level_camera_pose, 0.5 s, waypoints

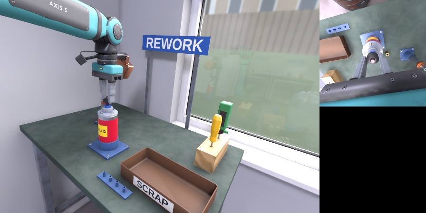R -177 176 569, 0 100 0, -81 0 58, 33. Camera 1168, 3 32 95, 100 -9 0
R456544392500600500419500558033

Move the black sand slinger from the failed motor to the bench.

R445536396500600500419500558001
